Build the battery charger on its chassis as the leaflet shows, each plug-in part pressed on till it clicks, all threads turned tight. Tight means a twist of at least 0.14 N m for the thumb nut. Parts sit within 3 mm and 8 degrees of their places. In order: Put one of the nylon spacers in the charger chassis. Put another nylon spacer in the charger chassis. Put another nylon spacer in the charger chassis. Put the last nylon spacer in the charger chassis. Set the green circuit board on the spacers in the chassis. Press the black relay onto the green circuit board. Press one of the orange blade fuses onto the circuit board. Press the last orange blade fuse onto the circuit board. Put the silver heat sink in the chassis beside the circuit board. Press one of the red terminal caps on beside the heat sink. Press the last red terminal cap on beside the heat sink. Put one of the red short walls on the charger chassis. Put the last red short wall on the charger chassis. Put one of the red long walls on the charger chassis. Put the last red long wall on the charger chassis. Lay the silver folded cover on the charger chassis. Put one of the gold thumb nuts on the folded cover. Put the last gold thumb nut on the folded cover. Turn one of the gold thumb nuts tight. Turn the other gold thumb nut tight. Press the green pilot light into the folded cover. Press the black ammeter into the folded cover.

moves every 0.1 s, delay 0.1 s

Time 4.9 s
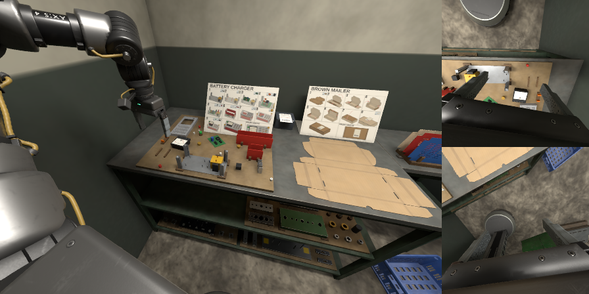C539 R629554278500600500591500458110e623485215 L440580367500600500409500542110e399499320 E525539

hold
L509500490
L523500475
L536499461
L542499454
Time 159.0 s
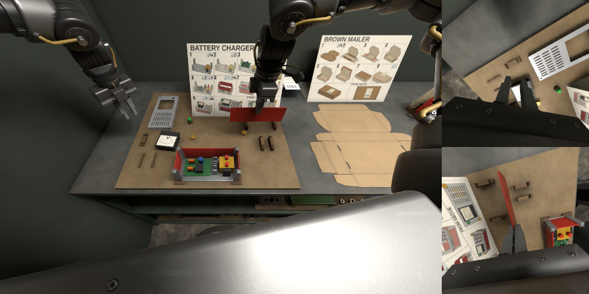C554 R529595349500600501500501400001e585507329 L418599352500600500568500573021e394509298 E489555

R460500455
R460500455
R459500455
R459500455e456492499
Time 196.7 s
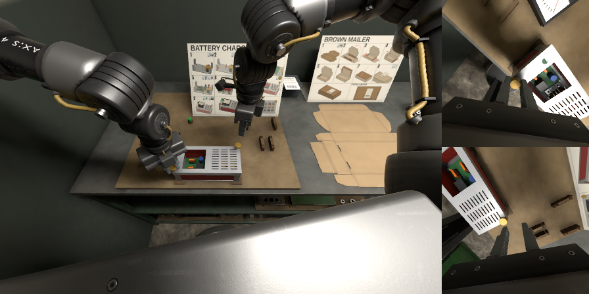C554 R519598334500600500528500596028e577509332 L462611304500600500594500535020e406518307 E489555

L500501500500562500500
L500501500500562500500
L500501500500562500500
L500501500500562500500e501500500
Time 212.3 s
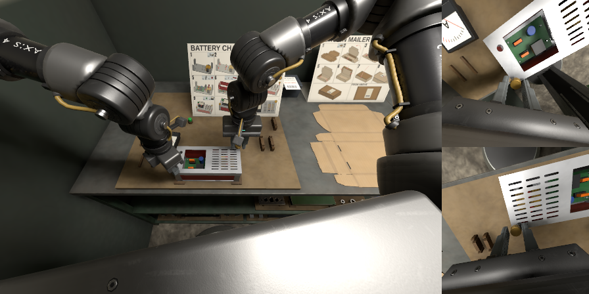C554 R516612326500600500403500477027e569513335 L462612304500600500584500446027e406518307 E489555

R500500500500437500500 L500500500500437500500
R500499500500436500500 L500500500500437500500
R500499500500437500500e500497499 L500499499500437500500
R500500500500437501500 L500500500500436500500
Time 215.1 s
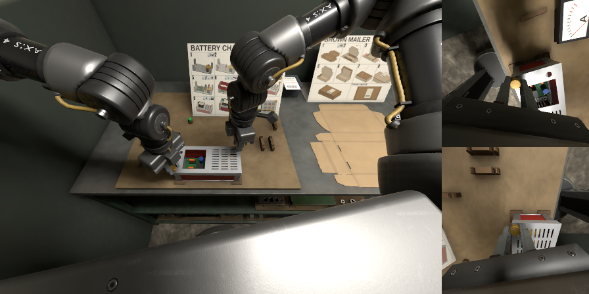C554 R515612326500600500501500400020e568511334 L462612304500600500571500571020e406518307 E489555

R501500499500563500500 L500499500500563500500e501499500
R501500499500564500500 L500500500500564500500
R501500499499564500500 L500500501500563500500e500497499
R501500499499564500500 L500500501500564500500
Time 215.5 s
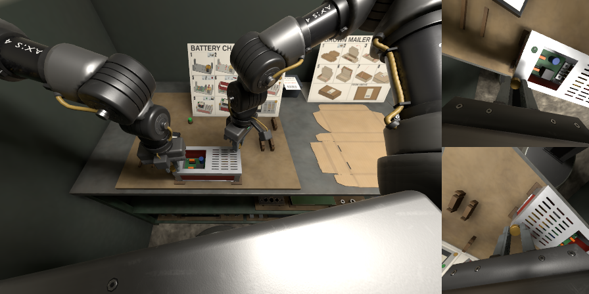C554 R515612326500600500417500445020e569512335 L462612304500600499598500480020e407518307 E489555

R501500499500564500500e500500500 L500500501501564500500
R501500499500564500500 L500500501500564500500
R501500499500564500500 L500500500500564500500
R501500499499564500500 L500500500500563499500e499499499
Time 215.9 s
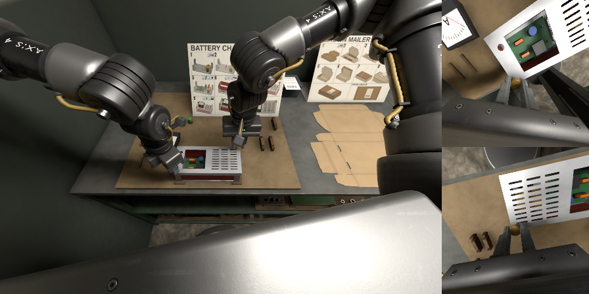C554 R516612326500600500405500530020e569513335 L462612304499600500546500411020e407518307 E489555

R500500499499563500500 L500500500500563499500
R500500499500564500500e499500500 L500500500500564500500
R500500499500563500500 L500499500500563500500
R500500499500564500500 L500500500500564500500
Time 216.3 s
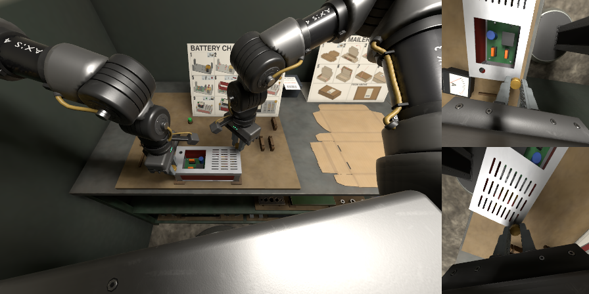C554 R516612326500600500463500593020e569514335 L462612304500600500460500408020e407518307 E489555

R500500499500564500500 L500500500500564500500e499500500
R500500499500564500500 L500499500500563500500
R500500499500564500500e502501501 L500499500500564500500
R500500499500564500500 L500500500500564500500
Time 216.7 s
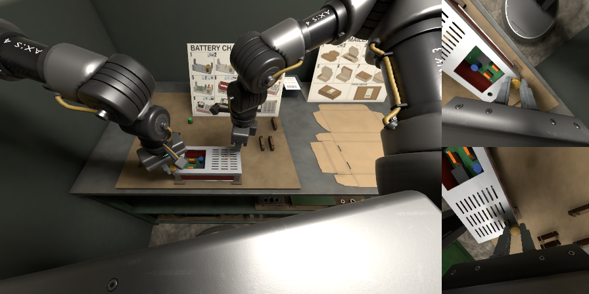C554 R516612326500600500549500587020e570516336 L462612304500600500404500473020e407518307 E489555

R500500500500551500500 L500500500500551500500e500497499
R500500500500527500500 L500499500500526500500
hold
hold
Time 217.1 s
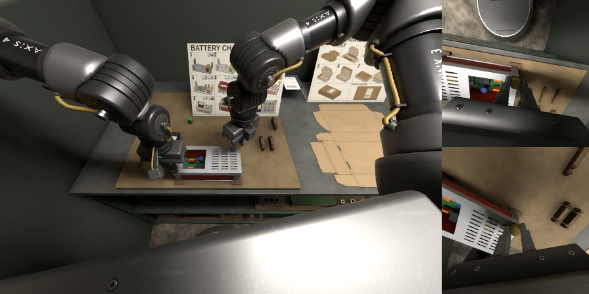C554 R516612326500600500576500565020e570516336 L462612304500600500400500507020e407517307 E489555

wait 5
R500500500500500500510 L500498500500500500510
R500500500500500500507 L500498500500500500507
hold
hold
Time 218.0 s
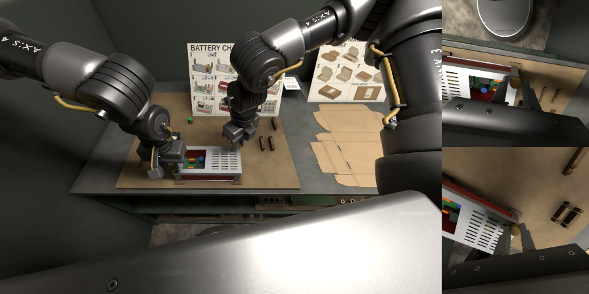C554 R516612326500600500576500565030e570516336 L462611304500600500400500507030e407517307 E489555

R500499500500487500500 L499500500500488500500
R500499500500463500500e500496499 L499500500500467500500
R500499500500444500500 L500500500500450500500
R500500499500437500500 L501500500500443500500
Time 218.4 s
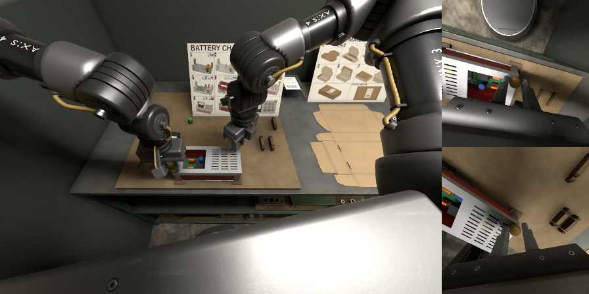C554 R516612326500600500542500591027e570515336 L462611304500600500405500469027e407517307 E489555

R500500499500436500500e499497499 L500500500500442500500
R500500500500437500500 L500500500500443500500
R500500500500437500500e499495498 L500500499500443500500e499499499
R500500500500437500500 L500500499500442500500
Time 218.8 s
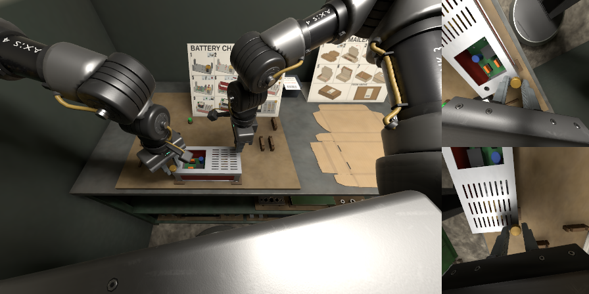C554 R516612326500600500466500594027e569515335 L462611304500600500448500414027e407518307 E489555

R500500500500437500500 L500500500500443500500
R500499500500436500500e499497499 L500500500500442500500e500499500
R500500500500436500500 L500500500500442500500
R500500500500436500500 L500500500501442500500
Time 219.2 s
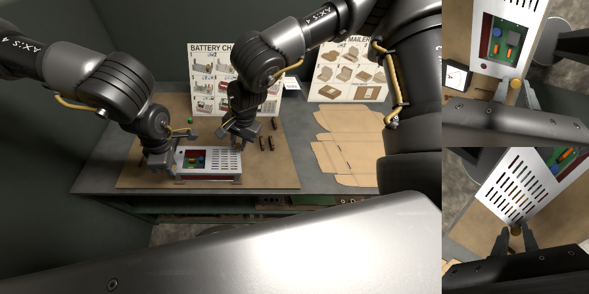C554 R516611326500600500406500533027e569513335 L462611304500600500526500403027e407517307 E489555

R500500499500437500500e498495498 L500500499501443500500
R500499500500437500500 L500500500500443500500
R500499500500437500500 L500499500500443500500e500498499
R500500500500437500500 L500500500500442500500
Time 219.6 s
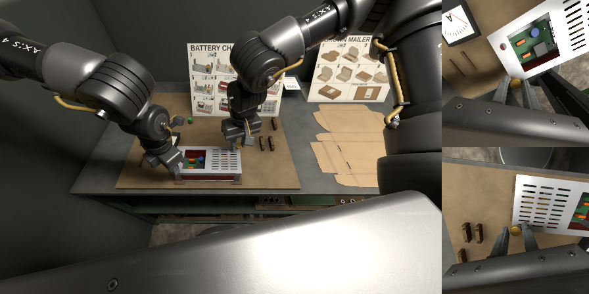C554 R516611326500600500421500439027e568512334 L462611304500600500592500461027e406518307 E489555

R500500500500437501500 L500500500500443500500
R500500500500436501500e500496499 L500500500500442500500e500499500
R500500500500436500500 L500499500500442500500
R500500500500437500500 L500500499500442500500
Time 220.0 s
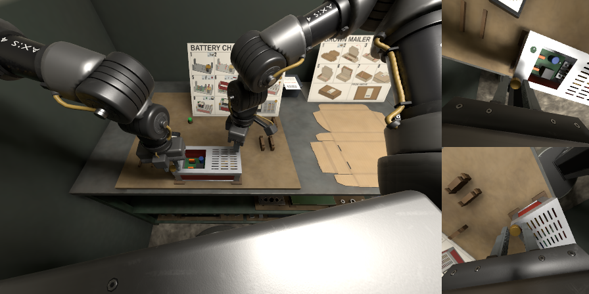C554 R516612326500600500487500401027e568511334 L462611304500600500595500530027e406517307 E489555

R500500500500437500500 L500500499500443500500
R500499500500436500500e499496498 L500500500500442500500e500499499
R500499500500436500500 L500500500500442500500
R500499500500437500500 L500500500500442500500
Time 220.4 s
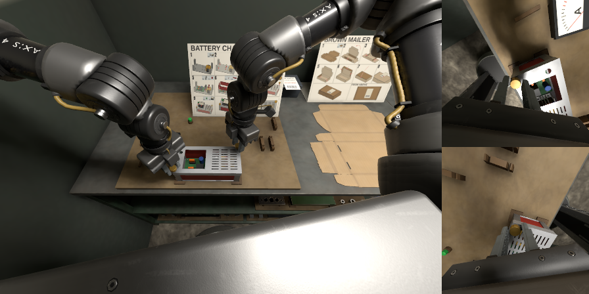C554 R516611326500600500576500435027e568510333 L462611304500600500535500594027e406518307 E489555

R500500499500437500500e499496498 L500499500500443500500
R500500500500437500500 L500500500500443500500
R500500500500449500495 L500500500500454500495e501498500
R500500500500473500500 L500500500500476500500
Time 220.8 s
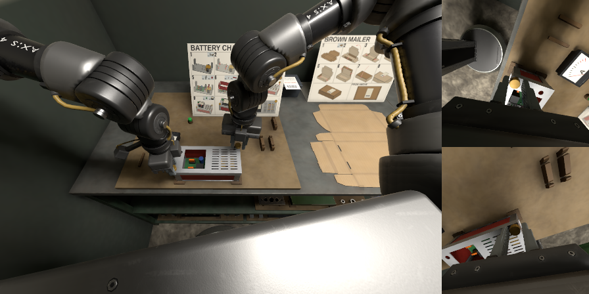C554 R516611326500600500600500505027e568509333 L462611304500600500468500595027e406518307 E489555

L500499500500493500500
R500500500500499500495 L500500500500499500495
R500500500
R500500500500501500495 L500500501500500500495
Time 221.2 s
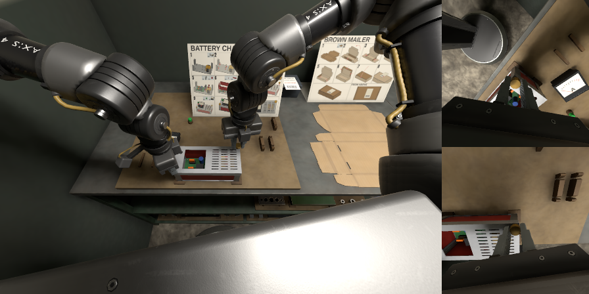C554 R516612326500600500598500519021e568509333 L462611304500600500456500590021e406518307 E489555

R500500500500514500500 L500500501500512500500
R500500500500537500495 L500500501500534500495
R500500500500555500500e500501500 L500500500500551500500
R501500500500563500500 L500500500500558500500
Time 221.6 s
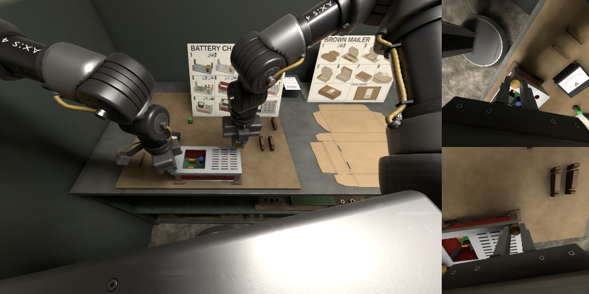C554 R515612326500600500599500487020e568510333 L462611304500600500483500599020e406518307 E489555

R501500500500564500500 L500500500500559500500e500498499
R501500500500563500500 L500500500500558500500
R501500500500563500500e501501501 L500500500500557500500
R501500500500564500500 L500500500500558500500
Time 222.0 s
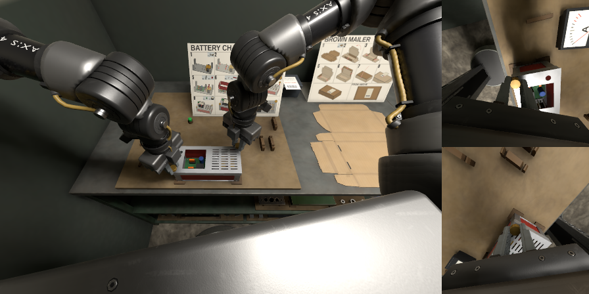C554 R515611326500600500553500415020e568510334 L462611304500600500560500580020e406517307 E489555

R501500500500564500500 L500500500500558500500
R501500500500563500500e502502501 L500500500500558500500e500498499
R501500499500564500500 L500500500500558500500
R501500499500564500500 L500500500500558500500
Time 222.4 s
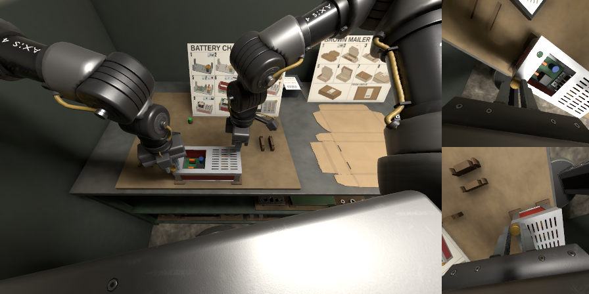C554 R515611326500600500468500405020e568511334 L462611304500600500599500512020e407517307 E489555

R501500499500564500500e502502501 L499500500500558500500
R501500499500563500500 L499500500500558500500
R501500499500563500500 L499500500500558500500e500498500
R501500499499563500500 L499500500500557500500
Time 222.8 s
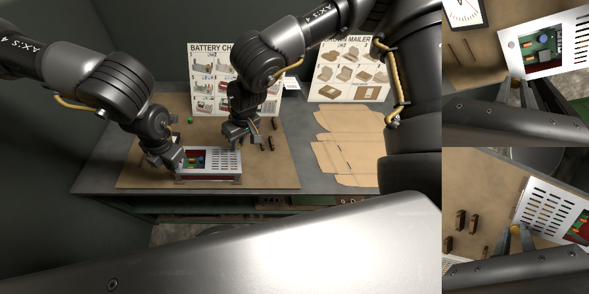C554 R515612326500600500403500476020e569513335 L462611304500600500570500429020e407518307 E489555

R501500499499563500500e503502501 L499500500500557500500
R501500499500563500500 L499500500500557500500
R500500499500564500500 L499500500500558500500
R500500499500564500500e501501501 L499500500500558500500e499499499
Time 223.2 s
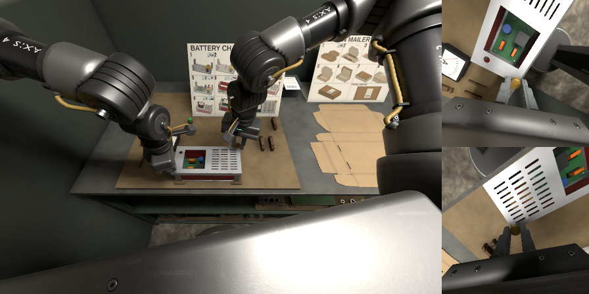C554 R516612326500600500420500559020e569514335 L462611304500600500498500400020e407518307 E489555

R500500499500564500500 L499500500500558500500
R500500499500563500500 L499500501500558500500
R500500499500563500500e501502501 L499500501500558500500e499499500
R500500499500563500500 L499500501500558500500
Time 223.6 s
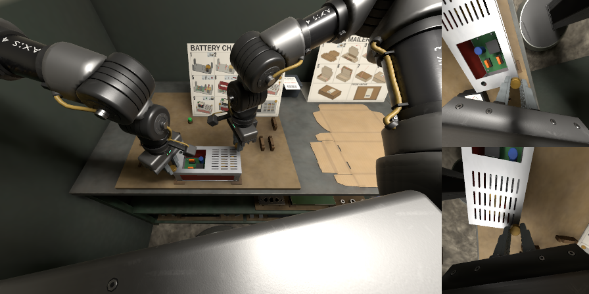C554 R516612326500600500495500600020e570515336 L462611304500600500426500432020e406518307 E489555

R500500499500564500500 L499500501500558500500
R500500499500564500500e502502501 L499500501500558500500
R500500500500551500500 L499500501500546500500
R500500500500527500500 L499500501501525500500
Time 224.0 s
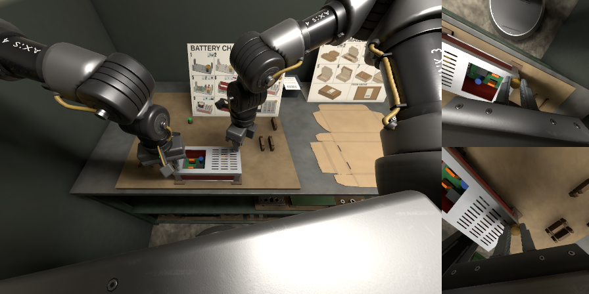C554 R516612326500600500571500571020e570516336 L462611304500600500400500502020e406518307 E489555

R500500500500508500500
hold
hold
hold
R500500500500500500510 L500500501500499500510
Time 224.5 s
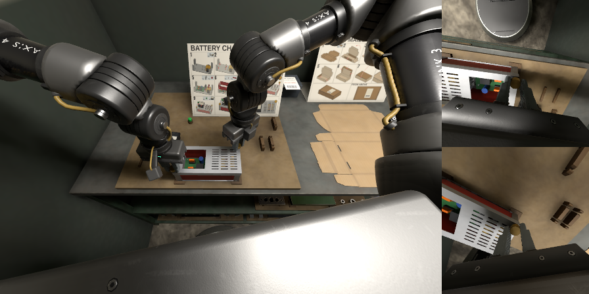C554 R516612326500600500575500566020e570516336 L462611304500600500400500509020e406518307 E489555

R500500500500500500507 L500500501500499500507
hold
hold
R500500500500496500500 L500500499500496500500
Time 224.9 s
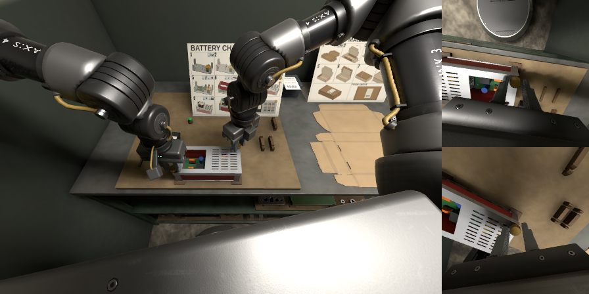C554 R516612326500600500575500566027e570516336 L462611304500600500400500508027e406518307 E489555

R500500500500476500500 L500500499500476500500e501497499
R500500500500454500500 L500500500500453500500
R500499500500441500500e501496499 L500499500500440500500
R500499500500437500500 L500499500500438500500
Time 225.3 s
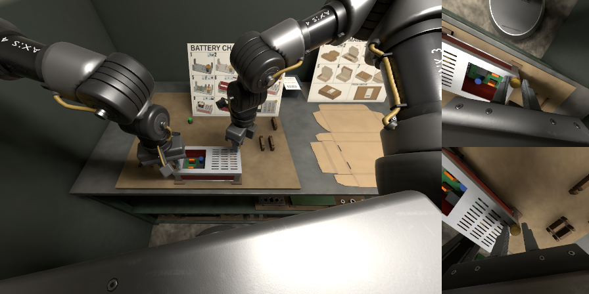C554 R516612326500600500532500595027e570516336 L462611304500600500410500457027e406518307 E489555

R500500500500437500500e499495498 L500500500500438500500
R500500499500437500500 L500500500500437500500
R500500499500438500500 L500500500500438500500e501498500
R500500500500438500500 L500500500500438500500
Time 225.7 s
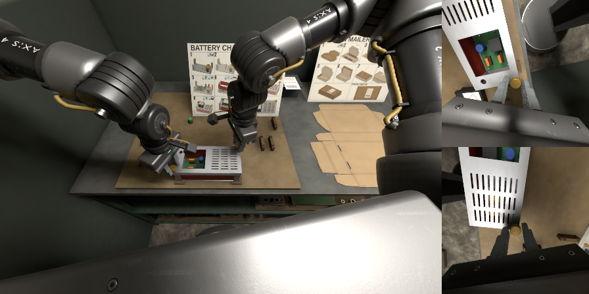C554 R516612326500600500448500586027e570514335 L462611304500600500475500403027e406518307 E489555

R500500500500437500500e499497499 L500500500500437500500
R500500500500438500500 L500500499500437500500
R500499500500437500500 L500499500500437500500
R500499500500437500500e499496498 L500500500500437500500e501498500
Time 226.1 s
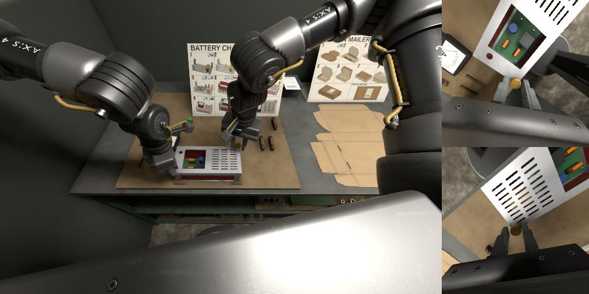C554 R516612326500600500401500516027e569514335 L462611304500600500558500419027e406518307 E489555

R500500500500437500500 L500500500500437500500
R500500500500437500500 L500500499500437500500
R500500500500438500500e499496498 L500500499500438500500
R500500500500438500500 L500500500500438500500
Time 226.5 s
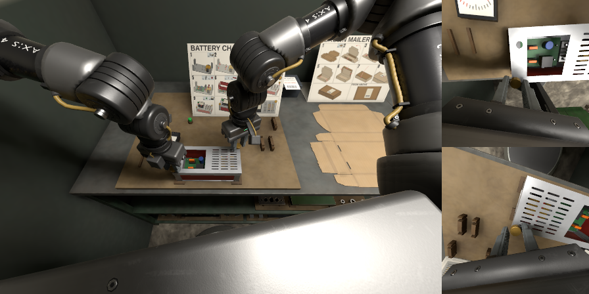C554 R516612326500600500425500434027e569512334 L462611304500600500600500492027e406518307 E489555

R500500500500437500500 L500499500500437500500e502497499
R500499499500437501500 L500499500500437500500
R500499500500438501500e500496498 L500500500500438500500
R500500500500438500500 L500500500500438500500
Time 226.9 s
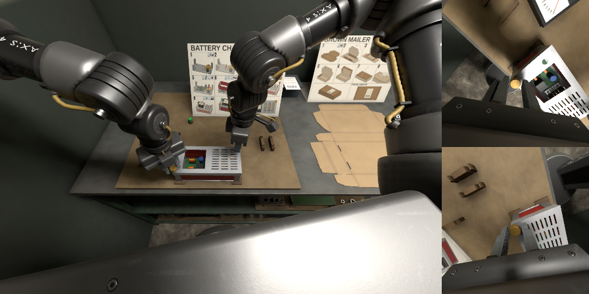C554 R516611326500600500502500400027e569511334 L462611304500600500570500572027e406518307 E489555

R500500500500437500500 L500500500499437500500
R500500500500438500500 L500500500499438500500e501499500
R500500500500438500500 L500500500500438500500
R500500500500442500495e497495498 L500500500500442500495
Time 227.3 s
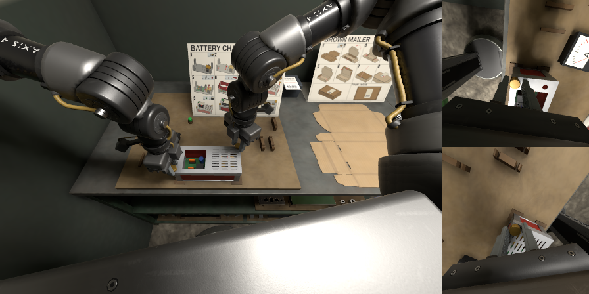C554 R516612326500600500578500437027e568510334 L462611304500600500490500600027e406518307 E489555

R500500500500461500500 L500500499500461500500
R500499500500484500500
R500500500500497500495 L500500500500497500495
L500500500500500500495
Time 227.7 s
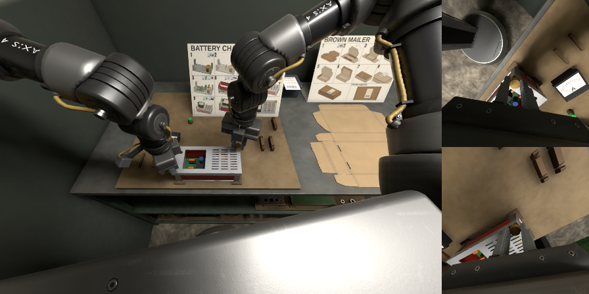C554 R516612326500600500595500468021e568509333 L462611304500600500457500590021e406518307 E489555

R501500500500501500495
L500500501500501500495
R501500500500500500495 L500500501500500500495
R501500500500504500500 L500500501500504500504
R501500500500524500500 L500500501500524500500
R501500500500547500500 L500500501500547500500
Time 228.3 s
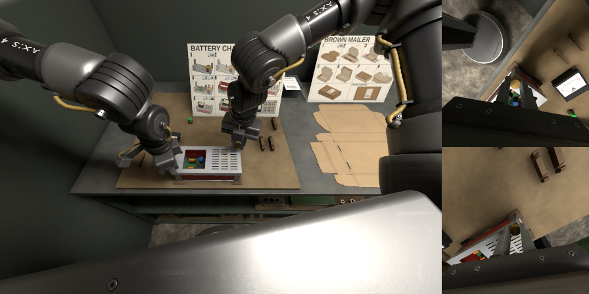C554 R516612326500600500590500456020e568510333 L462611304500600500468500595020e406518307 E489555

R501500500500560500500e500502501 L500500501500560500500e501498499
R501500499500563500500 L500500500500562500500
R501500499500564500500 L500500500500563500500
R501500499500564500500e501502501 L500500500500563500500
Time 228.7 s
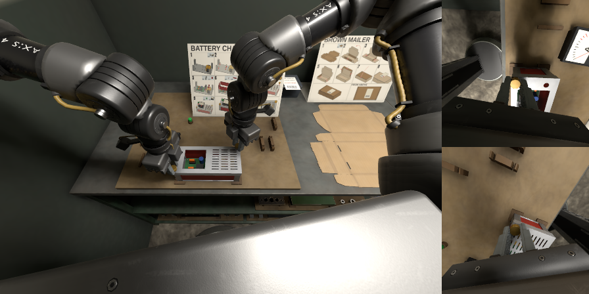C554 R516612326500600500538500407020e568511334 L462611304500600500540500592020e406518307 E489555

R501500499500563500500 L500500500500563500500
R501500499500563500500 L500500500500562500500e501498499
R501500499499564500500 L500500500500563500500
R501500499500563500500e501502501 L500500500501562500500
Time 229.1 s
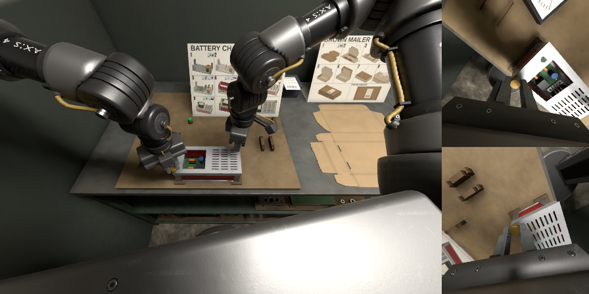C554 R516611326500600500453500412020e569512334 L462611304500600499596500528020e407517307 E489555

R501500499500563500500 L500500500500562500500
R501500499500563500500e501501501 L499500500500562500500
R501500499499563500500 L499500500500563500500
R501500499499563500500 L499500500500563500500e499498499
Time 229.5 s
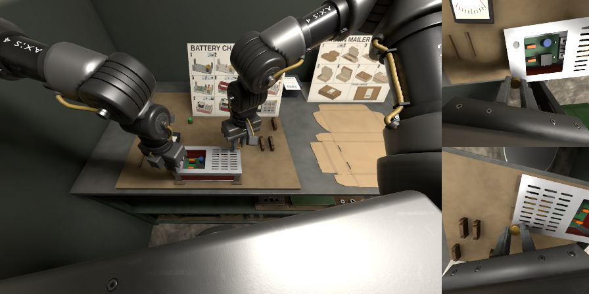C554 R515612326500600500401500490020e569513335 L462611304500600500577500436020e407518307 E489555

R501500499499564500500 L499500500500563500500
R501500499500564500500e500501500 L499500500500563500500
R501500499500563500500 L499500500500562500500
R501500499500563500500 L499500500500563500500
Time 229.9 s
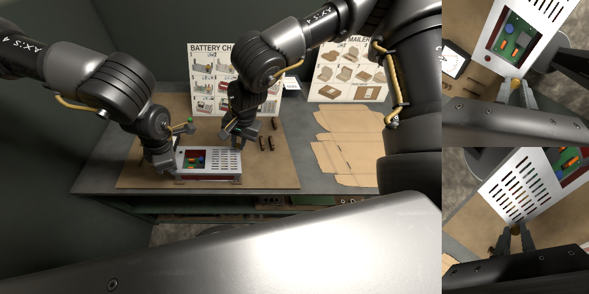C554 R515612326500600500428499570020e570514335 L463611304500600500501500400020e407518307 E489555

R500500499499563500500e500502501 L499500500500562500500e498499499
R500500499499563500500 L499500501500562500500
R500500499499563500500 L499500501500562500500
R500500499499562500500e501502501 L499500501500562500500e499499499
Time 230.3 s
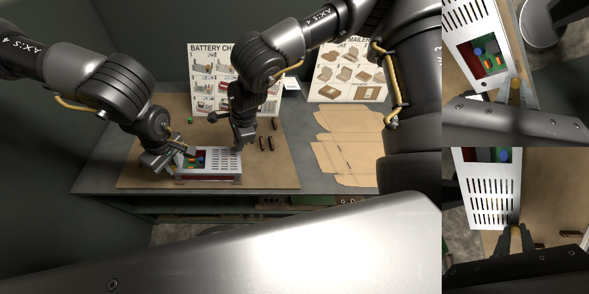C554 R515612326500600500497500600020e570515336 L462611304500600500431500427020e406518307 E489555

R500500499499563500500 L499500501500563500500
R500500499500559500500 L499500501500559500500
R500500499500539500500 L499500501500539500500
R500500499499516500500
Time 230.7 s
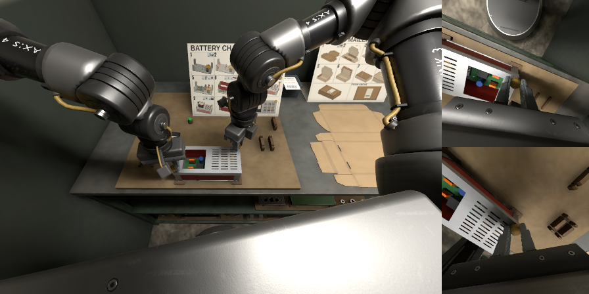C554 R515612326500600501574500567020e570516336 L462611304500600500400500505020e406518307 E489555

hold
hold
R500500499500500500510 L500500501500500500510
R500500499500500500507 L500500501500500500507
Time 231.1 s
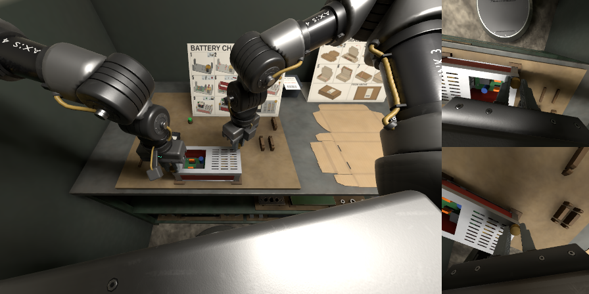C554 R515612326500600500576500565020e570516336 L462611304500600500400500508020e406518307 E489555

R500500500
hold
R500500500499496500500 L500500500500495500500
R500500500500478500500 L500499500501475500500
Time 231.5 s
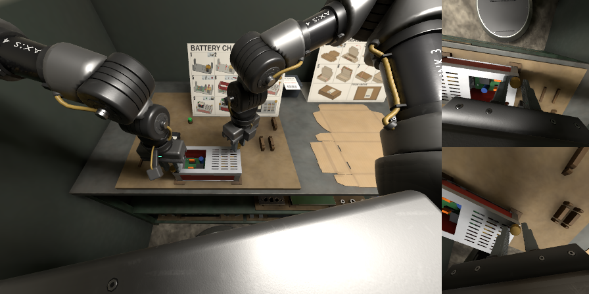C554 R516612326500600500576500565027e570516336 L462611304500600500400500507027e406518307 E489555

R500499500500458500500e499496498 L500499500501453500500e501497499
R500499500500446500500 L500500500500441500500
R500499500500443500500 L500500500500438500500
R500500500500443500500e499497499 L500500500500437500500e500499500
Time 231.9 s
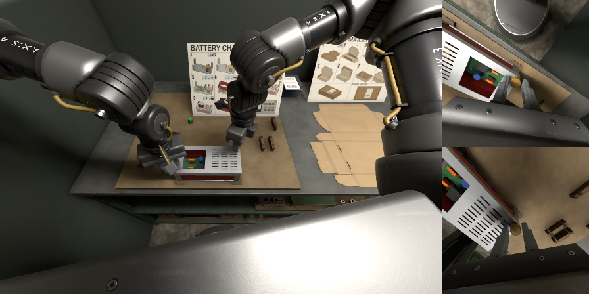C554 R516611326500600500528500596027e570515336 L462611304500600500415500447027e406518307 E489555

R500500500500444500500 L500500500500437500500
R500500500500444500500 L500500499500438500500
R500500499500444500500e499497499 L500500499500438500500e499499500
R500500500500444500500 L500500500500437500500
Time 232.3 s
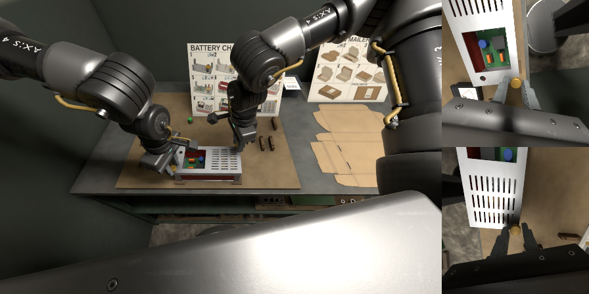C554 R516611326500600500444500583027e570514335 L462611304500600500497500400027e407518307 E489555

R500500500500444500500 L500499500500437500500
R500500500500443500500e499497499 L500499500500437500500
R500500500500444500500 L500500500500437500500
R500500500500444500500 L500500500500437500500e501497499
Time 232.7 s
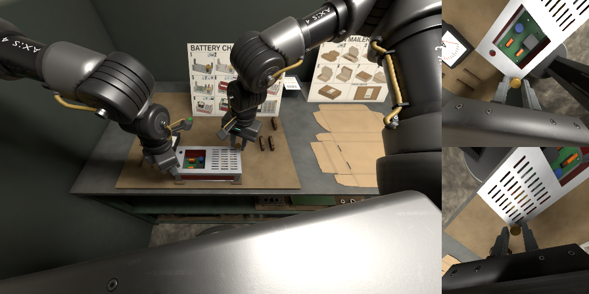C554 R516612326500600500402500519027e569513335 L462611304500600500575500434027e406518307 E489555

R500500499500444500500 L500500499500437500500
R500499500500443501500e500495498 L500500500500438500500
R500499500500444501500 L500500500500438500500
R500499500500444500500 L500500500500437501500
